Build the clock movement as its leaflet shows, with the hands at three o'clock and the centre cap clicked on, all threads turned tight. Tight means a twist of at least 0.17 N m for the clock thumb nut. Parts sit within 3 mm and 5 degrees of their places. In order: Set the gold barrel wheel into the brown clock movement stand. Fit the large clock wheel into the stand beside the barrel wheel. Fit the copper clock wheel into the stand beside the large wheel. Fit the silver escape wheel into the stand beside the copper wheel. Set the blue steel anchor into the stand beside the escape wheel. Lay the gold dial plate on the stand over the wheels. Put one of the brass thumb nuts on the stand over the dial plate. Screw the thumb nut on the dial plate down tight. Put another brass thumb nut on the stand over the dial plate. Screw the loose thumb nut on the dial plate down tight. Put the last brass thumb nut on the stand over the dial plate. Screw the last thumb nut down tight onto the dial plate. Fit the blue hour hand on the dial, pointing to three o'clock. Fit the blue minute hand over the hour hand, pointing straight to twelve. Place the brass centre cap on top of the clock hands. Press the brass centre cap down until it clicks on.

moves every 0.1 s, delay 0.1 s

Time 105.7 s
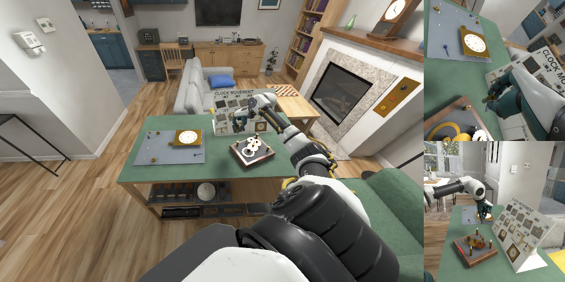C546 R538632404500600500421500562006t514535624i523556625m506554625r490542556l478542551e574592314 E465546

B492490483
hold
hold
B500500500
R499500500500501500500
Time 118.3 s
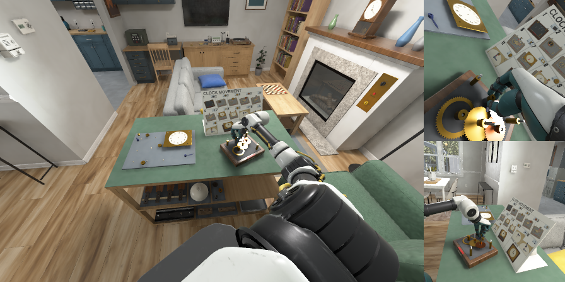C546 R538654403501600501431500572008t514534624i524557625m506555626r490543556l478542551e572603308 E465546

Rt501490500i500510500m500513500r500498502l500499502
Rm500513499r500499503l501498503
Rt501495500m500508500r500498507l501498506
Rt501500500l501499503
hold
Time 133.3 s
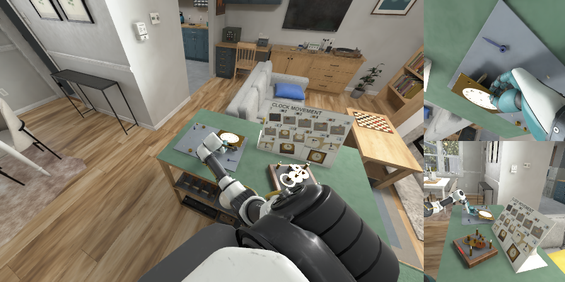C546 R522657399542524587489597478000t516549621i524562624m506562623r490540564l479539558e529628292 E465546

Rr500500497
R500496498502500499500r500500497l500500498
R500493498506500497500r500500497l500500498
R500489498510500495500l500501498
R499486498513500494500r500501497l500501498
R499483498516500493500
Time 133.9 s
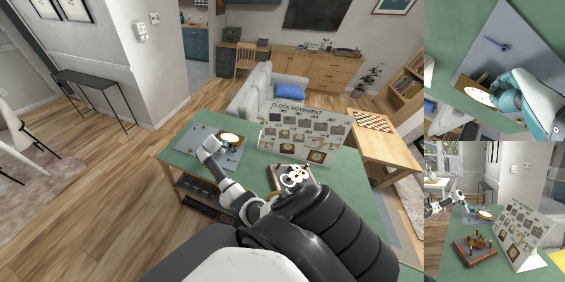C546 R523655399543517589493599485000t516549621i524562624m506562623r490540559l479540554e529629289 E465546

R499481498518500492500
R499478499518500492500m500488495r500501499l500501499
R500478499516500493500
R500482496512498494500
R502490490506496497500t503524486r500501499l500501499
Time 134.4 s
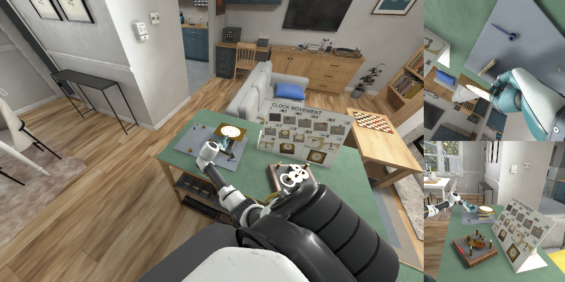C546 R522644399543484589506599514000t516548621i524562624m506562623r490541557l478541552e530631283 E465546

R504495478502492499500
R507496466502487500500
R509496456502483499500
R510495451502481499500
R510495450502480500500
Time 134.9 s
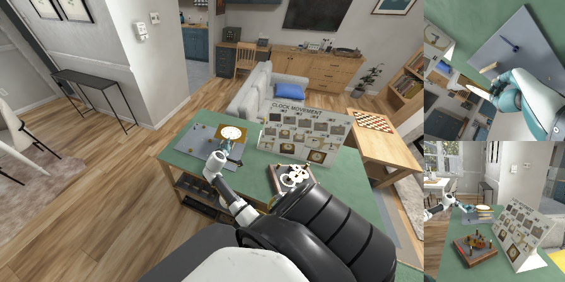C546 R524642386527481594505598519000t516548621i524561624m506562623r490542556l478542551e542634269 E465546

R509496450502480500500
R509496451502480499500
R509496451502480499500
R509496453502481500500
R509496455502482500500
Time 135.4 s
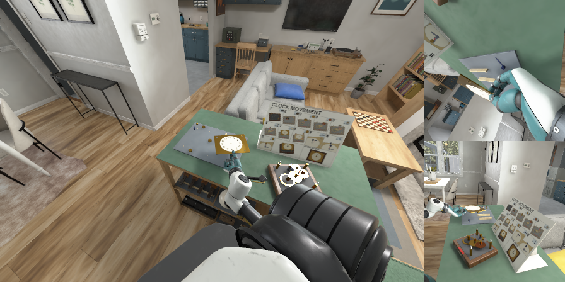C546 R528640359490479597497598521000t516548621i524561624m506562623r490542556l478542551e577619242 E465546

R506497463501484500500
R502499475501488500500
R500499487501493500500
R498499495
hold
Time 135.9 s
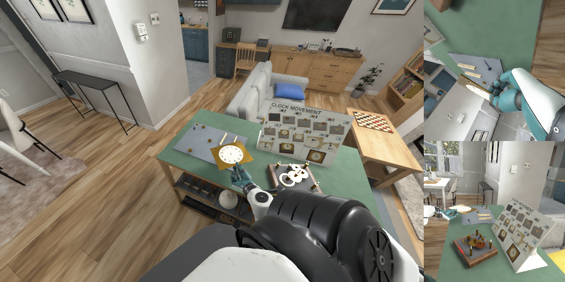C546 R529640345470478593493598521000t516548621i524561624m506562623r490542556l478542551e595602244 E465546

hold
hold
hold
hold
R497499502
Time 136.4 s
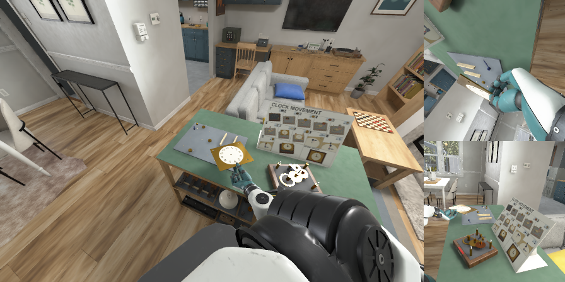C546 R530640344470478593493597521000t516548621i524561624m506562623r490542556l478542551e596602244 E465546

R496499503
hold
hold
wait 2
B498496495
B494490486
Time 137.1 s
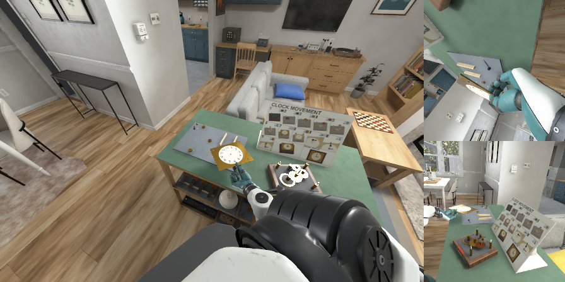C546 R529640345470478593493597521000t516548621i524561624m506562623r490542556l478542551e596603243 E465546

R500499500501500500500 B490484477
B486479470
B483474464
R499498499 B481470458
B480468454
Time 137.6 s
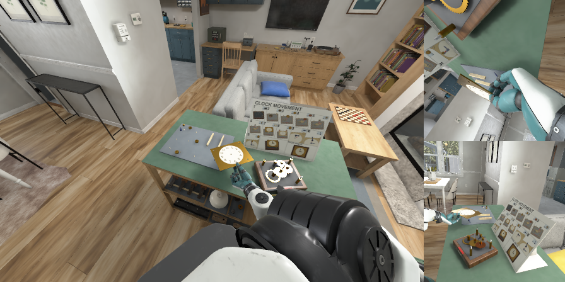C546 R530640345470477593493597522000t516548621i524561624m506562623r490542556l478542551e599602242 E465546

B479468454
B479468454
B480470456
B483473461
B485477467
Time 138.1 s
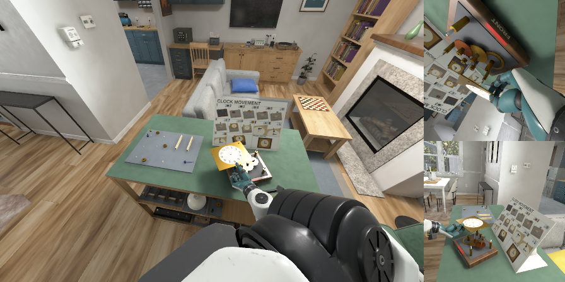C546 R529640345470477593493597522000t516548621i524561624m506562623r490542556l478542551e594603243 E465546

B489482474
B493488483
B497494492
hold
hold
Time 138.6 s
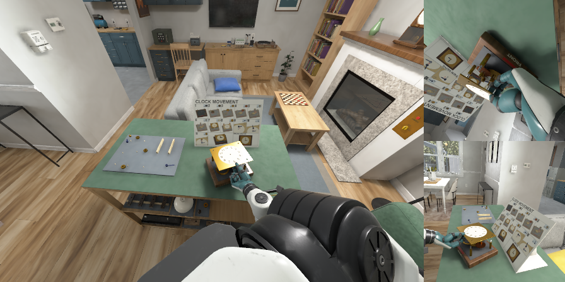C546 R528640345470477593493597522000t516548621i524561624m506562623r490542556l478542551e593604243 E465546

hold
hold
hold
R499502500501500501500
R498505500502500501500
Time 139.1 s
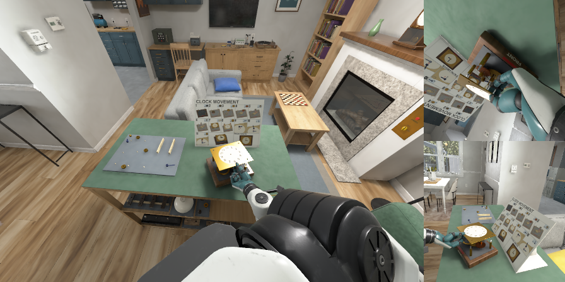C546 R529640345470477593493597522000t516548621i524561624m506562623r490542556l478542551e595603244 E465546

R498507500503500502500
R498507499503500502500t503525485i497485494m499489496r499501499
hold
R498500500
hold
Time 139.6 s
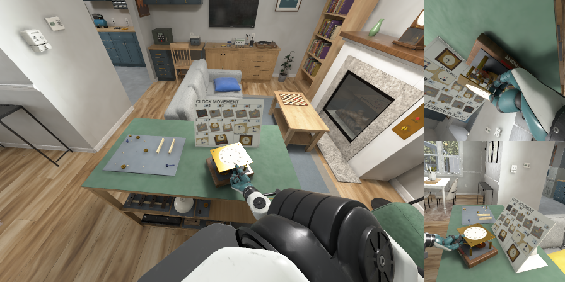C546 R529644344471473592490596525000t515548621i523561624m506562624r490543556l478542551e594604244 E465546

hold
hold
R498499501
R498500501501499500500
R498501501
R498502500
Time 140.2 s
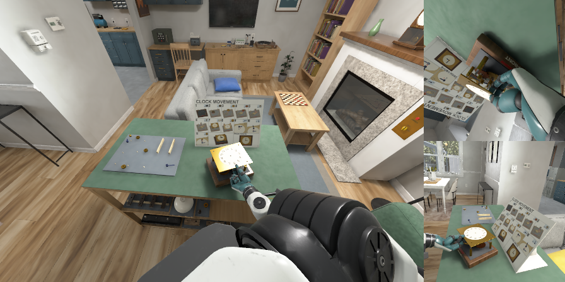C546 R529644345470473591490596525000t515548621i523561624m506562624r490543556l478542551e595603245 E465546

R498502500500500500500
R498503500
R498504500
R498504500
R498503501
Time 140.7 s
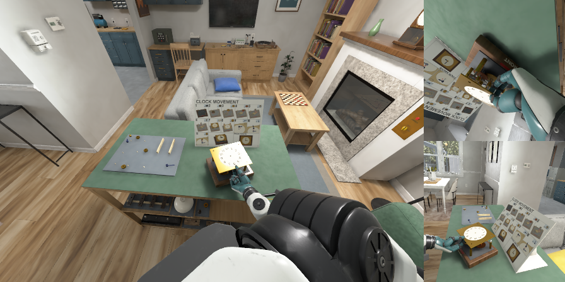C546 R529646345470473591490596525000t515549621i523561624m506562624r490543556l478542551e594605244 E465546

R498502501
hold
hold
hold
R498494501
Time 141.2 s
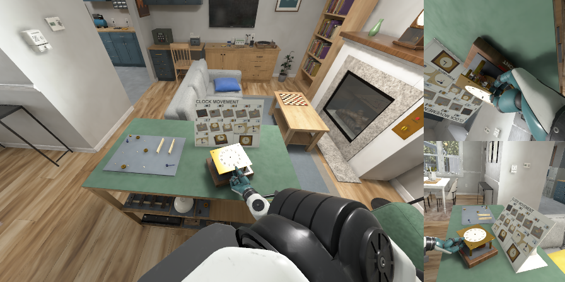C546 R529648345470473592490596525000t515549621i523561624m506562624r490543556l478542551e593605244 E465546

R498490501
R498488501
R497489501
R497492501
hold
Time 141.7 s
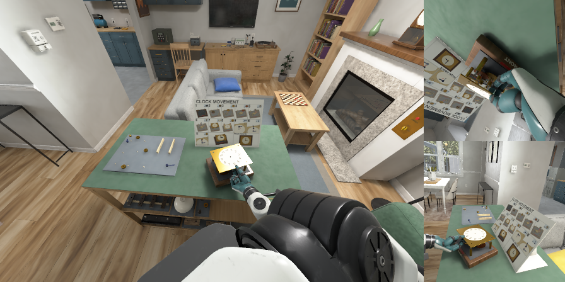C546 R529644344470474592490596525000t515548621i523561624m506562624r490543556l478542551e595603245 E465546

hold
hold
hold
R498499501501500500500
R498499500502500501500
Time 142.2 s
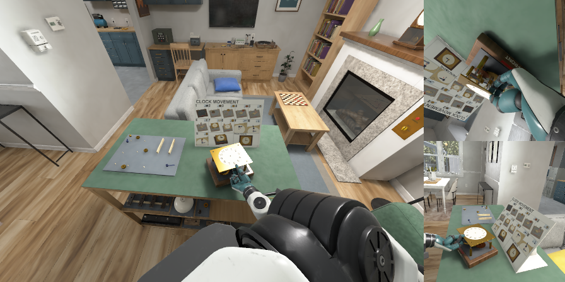C546 R529644345470473591490596525000t515548621i523561624m506562624r490543556l478542551e595603245 E465546

R498500500503500501500
R498501500
R498502501
R498503500
R498503500
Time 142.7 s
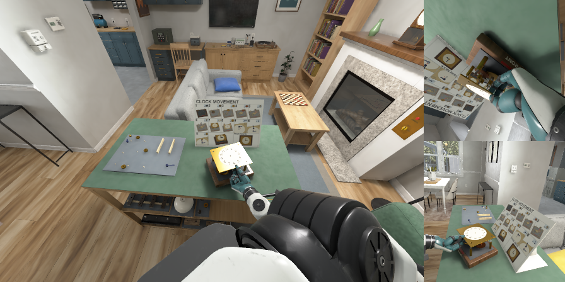C546 R529645345470471591489596527000t515548621i523561624m506562624r490543556l478542551e594604245 E465546

R498503500
R499504501
R499504501
R498502501t504526485m500488495
R497500501
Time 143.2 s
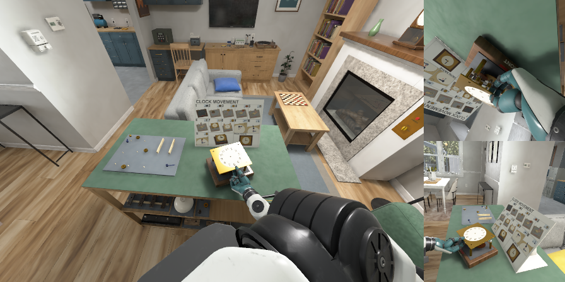C546 R529647344470471591489596527000t515548621i523561624m506562624r490543556l478542551e594605245 E465546

hold
R498498501
hold
R498498501499500499500
R498497501497500498500
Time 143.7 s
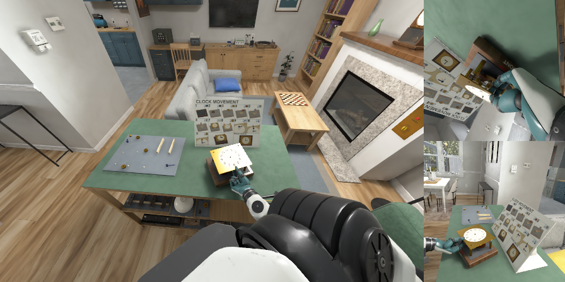C546 R529648345470471591489596527000t515548621i523561624m506561624r490543556l478542551e593605245 E465546

R498496501494499497500
R498498501
R498500501
R498502501
R498503501500500500500
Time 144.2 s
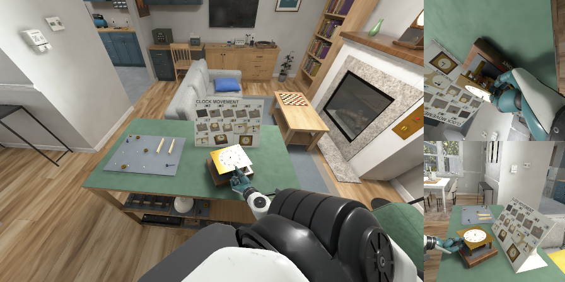C546 R529648345468478592492597521000t515548621i523561624m506561624r490543556l478542551e593605244 E465546

R498503501
R498503501
R497503501
R497503501
Rt505527484i498487496
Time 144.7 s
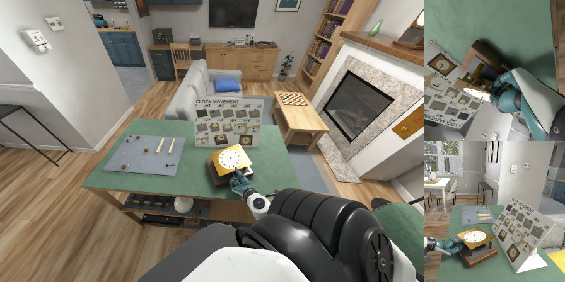C546 R529650345468478592492597521000t515548622i523560624m507562624r490543556l478542551e592606243 E465546

hold
hold
R498495502
R498491502
R498489501
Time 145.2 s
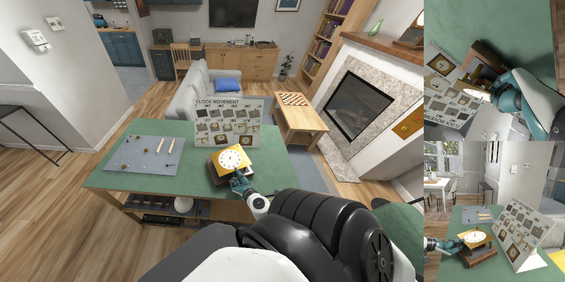C546 R529650345468478592492598521000t515548622i523560625m507562624r490543556l478542551e592606243 E465546

R497489501
R497491501
hold
hold
hold
R497499501502501502500
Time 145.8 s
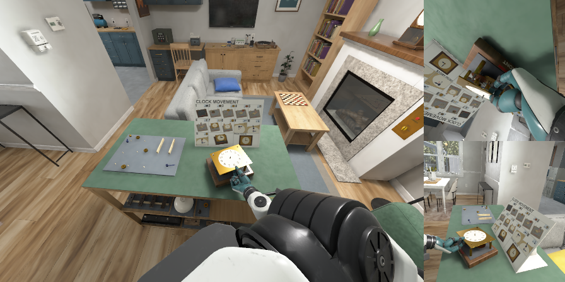C546 R530647345468478592492598520000t515548622i523560625m507562624r490543556l478542551e594604244 E465546

R497501501504503506500
R497502500504503507500
R497502500502501505500
R497502501
R498503501
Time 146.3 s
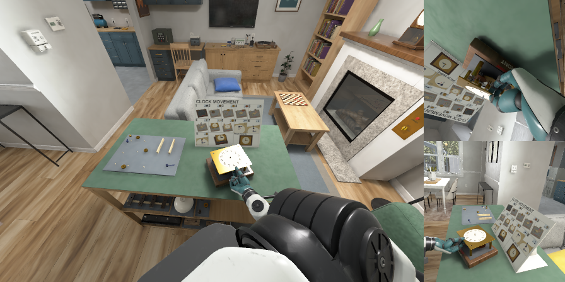C546 R529648344473473592485596524000t515548622i523560625m507562624r490543556l478542551e593606244 E465546

R498503501t506527483i498486494
R498503501
R498503501
R498503501
hold
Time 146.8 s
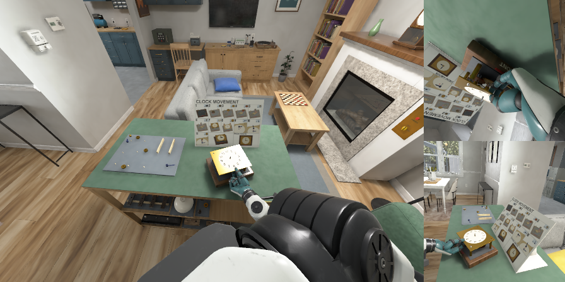C546 R529651344473472592485596524000t516548621i523560624m507562624r490543556l478542551e592607244 E465546

R498500501
hold
hold
R499496501
R499492501
R498489501
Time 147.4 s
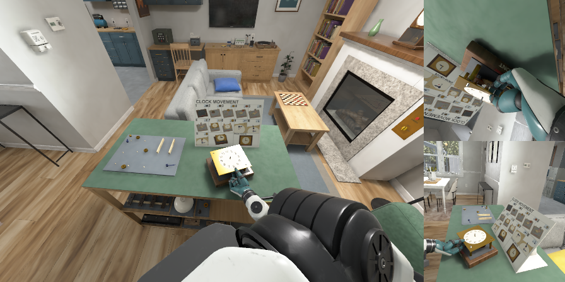C546 R529651345472473592485596524000t516548621i523560624m507561624r490543556l478542551e592607244 E465546

R498489501
R498492501
hold
hold
hold
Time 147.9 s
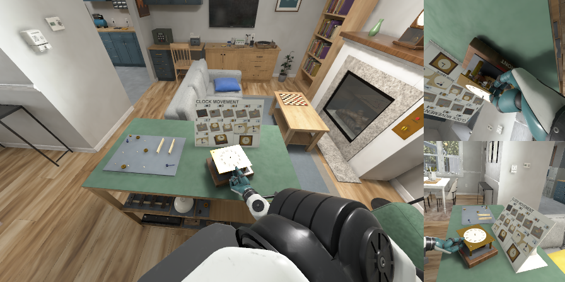C546 R529648344473473592485596524000t516548621i523561624m507561624r490543556l478542551e593605244 E465546

R498497501501500497500
R498497501500500493500
R498498501500500493500
R498500501500500496500
R497502501
R497503501
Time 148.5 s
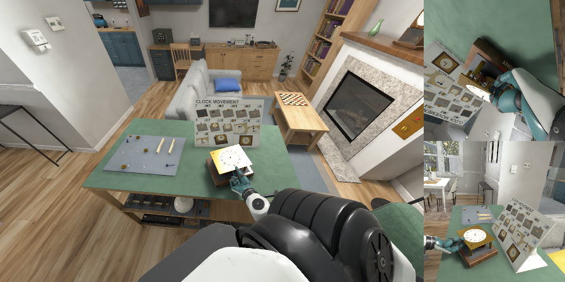C546 R529648344470476592493597523000t516548621i523561624m507561624r490543556l478542551e591607242 E465546

R498503501
R498503501
R498503501
R498503501
R498502501
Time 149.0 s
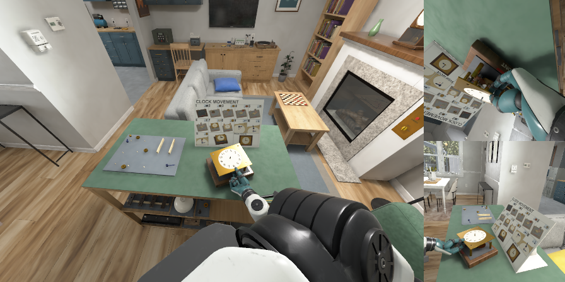C546 R529650345470475592493597523000t516548621i523560624m507562624r490543556l478542551e590608242 E465546

hold
hold
R498496500
R498492500
R498489500
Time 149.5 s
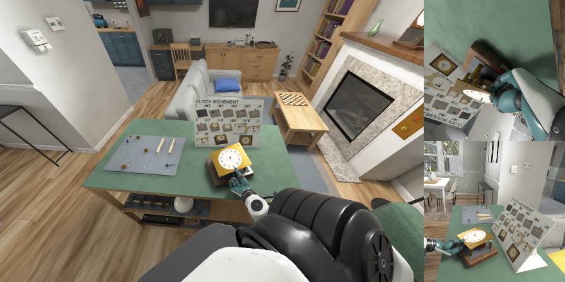C546 R529651345470476592493597523000t515548621i523560624m507562624r490543556l478542551e590608242 E465546

R498489500
R498492500
hold
hold
hold
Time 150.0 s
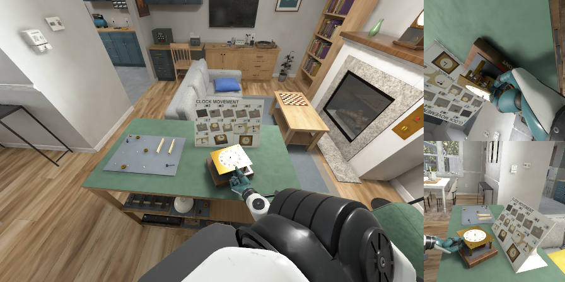C546 R529647344470476592493597523000t516548621i523561624m507562624r490543556l478542551e592606242 E465546

hold
hold
R497499501501501501500
R497499501501501502500
R498500500501501502500
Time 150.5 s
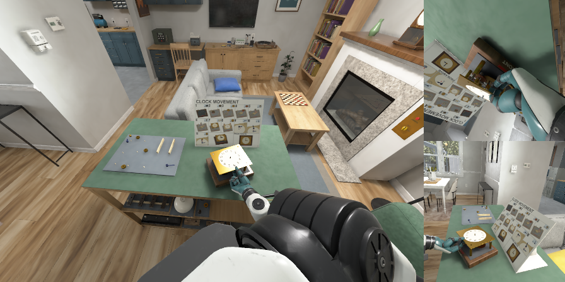C546 R529648344471475592492597524000t516548621i523561624m507562624r490543556l478542551e591607241 E465546

R498501500
R498502500
R498503501
R498503501
R498503500500500500500
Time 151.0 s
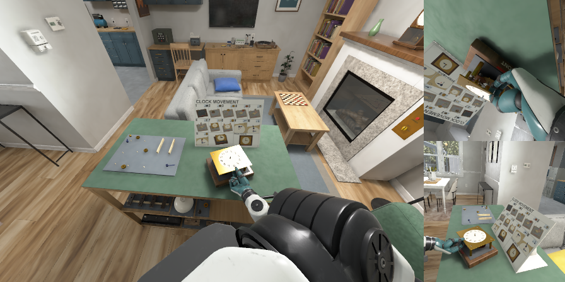C546 R529649344472474593491597524000t516548621i523561624m507562624r490543556l478542551e590608241 E465546

R498503500
R498502501
R498501501
hold
hold
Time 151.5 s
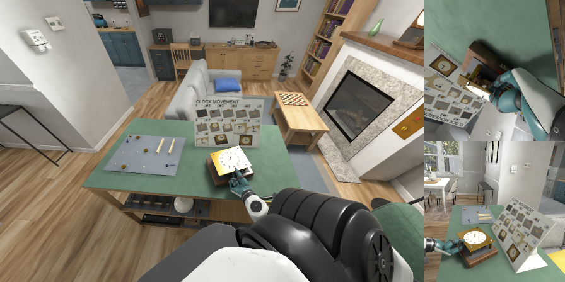C546 R529651344472475593491597524000t516548621i523561624m507561624r490543556l478542551e590608241 E465546

hold
R498497501496500498500
R499496501491501497500
R498497501491500497500t504527484i498486495
R497498500495500498500
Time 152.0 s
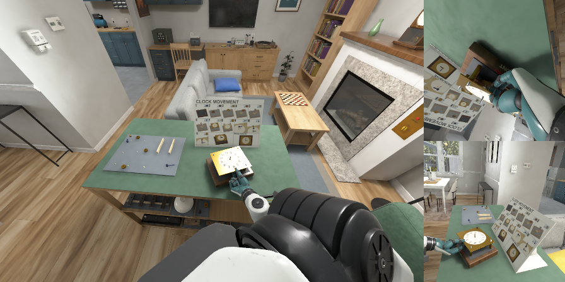C546 R529651344472481594493598517000t516548621i523561624m507561624r490543556l478542551e589609239 E465546

R497498501498500499500
hold
hold
R499497501495501498500t503523487i498488496m499490496
R498496502489501496500t501510495i499495498m499496498
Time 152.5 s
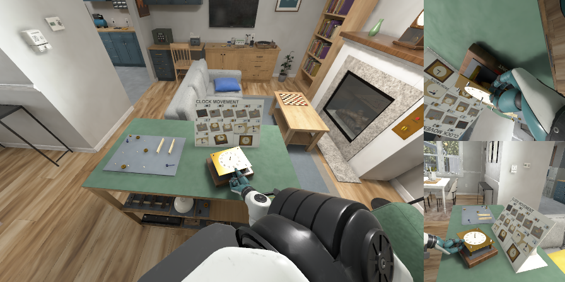C546 R529651345471487595495599512000t516548621i524561625m507561624r490543556l478542551e586610237 E465546

R497497502486500495500t500499500i500501500m500501500
R497497502484500495500t500497500i500503500m501503500
R498497502483500494500t500495500i500504500m501504500
R497497502483500494500t500482502i500509500m500509500r500498504l500498503
R498498498488500495500t500482503i500510501m499509501l500499503
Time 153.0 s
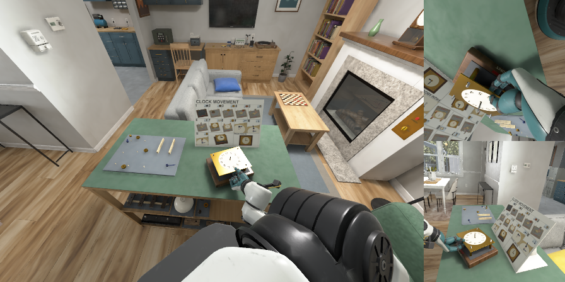C546 R529651345472515595503599485006t516545621i524565625m507566624r490543556l478542551e588611244 E465546

R500498493t499485502i500506500m499506501r500498507l501498506
R502499488i500498500m500499501l501500504
R504498485500500500500t500496500i500495500m500495500r500500504
R504496483m500495500l500500502
R504493484r500500502
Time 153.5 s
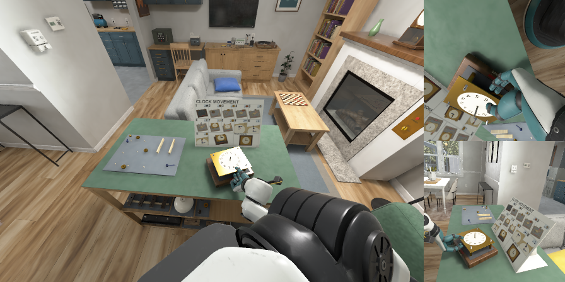C546 R531651340472523593506597478027t515527624i524569625m506569625r490541563l478540557e591607242 E465546

R502494489r500500502
Rt500500501l500500501
Rr500500501
hold
Rl501499501
hold
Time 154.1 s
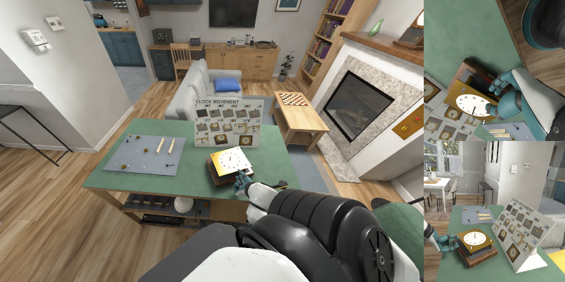C546 R532649336472523593506597478027t515526625i524568625m506568625r490540566l479539560e593604240 E465546

hold
R498499499
hold
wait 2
R498496500t500494500i500505500m500505500
R498493500
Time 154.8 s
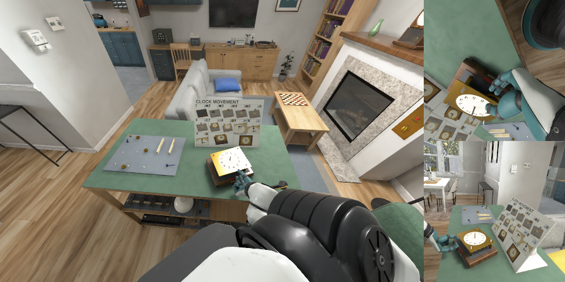C546 R532649336472523593506597478027t515526625i524568625m506568625r490540566l479539560e593604240 E465546

R498492500
R498494501499502502500m500502500
R498494508498509507500
R498492515496518513500
R498489524494527521500
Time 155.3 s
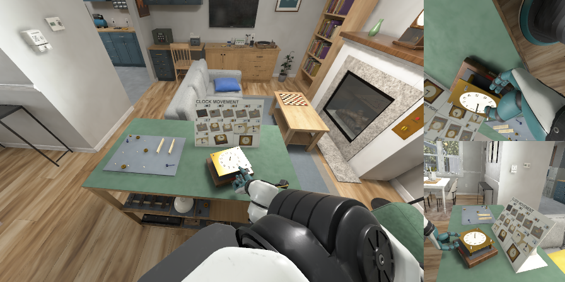C546 R532646339482523596493597475038t515520625i524573625m506573625r490540566l479539560e596602247 E465546

R497487529493534527500
R494486533492538530500
R490484533491540532500
R486483532490540534500
R484482531490540535500
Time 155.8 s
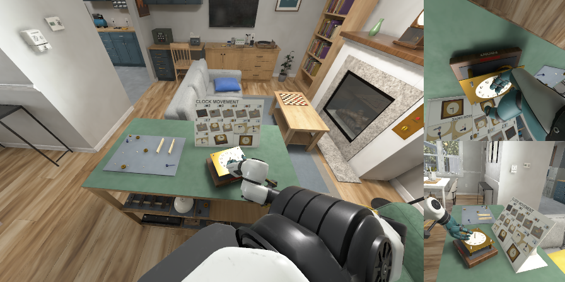C546 R532639354527539588433573488038t515520625i524573625m506573625r490540566l479539560e596602271 E465546

R480482531489540535500
R476482531489540535500
R471483531488539536500
R469483531488537536500
R466482532488537536500
